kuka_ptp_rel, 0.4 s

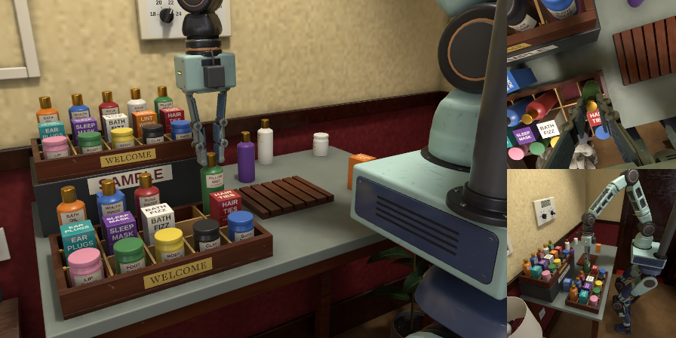R joints -10 27 27 111 -18 46 48, 407 241 956, 0 -1 -100, -1 -100 1, 21. Torso joints 377. Base. Camera -311 536 1192, 83 -45 -33, -48 -88 -2

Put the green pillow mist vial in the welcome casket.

PTP_REL {A1 -0.83, A2 1.77, A3 -0.87, A4 0.36, A5 -1.16, A6 -1.96, A7 0.72}
GRIP(16.3)
